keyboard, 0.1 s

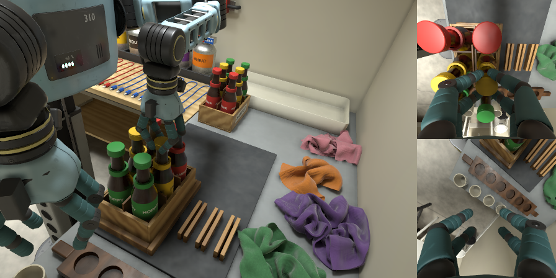R -156 297 190, 0 100 0, 98 0 19, 43, tips 18 -30 131, 19 29 131, -19 29 131, -19 -29 131. L -67 364 470, 0 100 -1, 91 0 -42, 5, tips 21 9 129, 19 -12 129, -19 -12 129, -19 13 130. Base. Camera 608, 6 59 81, 99 -11 0

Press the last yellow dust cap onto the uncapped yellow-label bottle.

R> x1 L> r2 z2 thumb 1 2 0 index 0 -1 0 middle 0 -1 0 ring 0 2 1
